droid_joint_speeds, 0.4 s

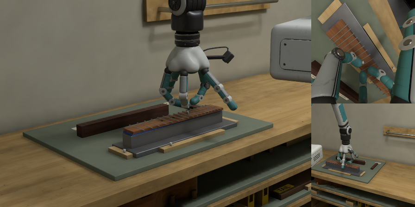R joints 17 40 114 0 26 -92, 513 -135 84, 0 0 -100, 26 97 0, 20, tips 0 -18 132, 112 -37 130, 11 14 132, -11 14 132, -113 -37 129. Torso joints 871. Base. Camera -119 904 415, 55 -79 -26, -82 -57 -2

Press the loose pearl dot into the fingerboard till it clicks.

[-0.09, 0.05, -0.01, 0.00, -0.04, 0.09, 0.87, 0.000, 0.000, 0.000, 0.000, 0.000, 0.000, 0.000, 0.000, 0.000, 0.000, 0.000, 0.000, 0.000, 0.000, 0.000, 0.000, 0.000, 0.000, 0.000]
